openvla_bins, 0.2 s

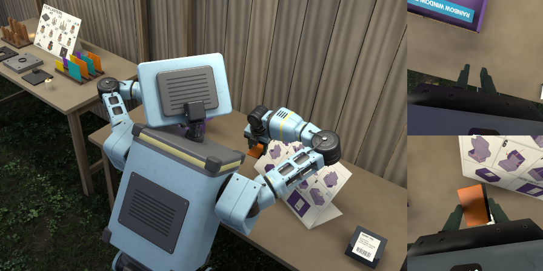R 236 60 1717, 9 65 75, 84 36 -41, 58. L -116 -11 1867, -4 78 63, 84 37 -40, 25. Base. Camera 1324, 4 -78 -62

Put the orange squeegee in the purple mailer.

128 128 128 128 128 128 124 128 128 128 128 128 128 59 127 154 128
